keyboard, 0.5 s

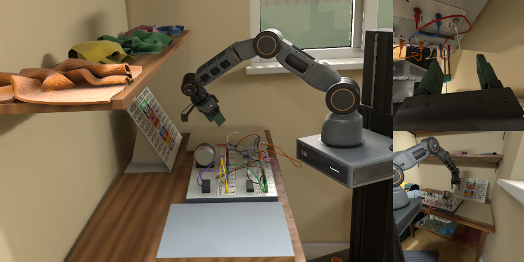R 49 495 1679, 50 84 23, -44 2 90, 60. Base. Camera 676, -2 31 95, 100 6 0

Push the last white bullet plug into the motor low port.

esc
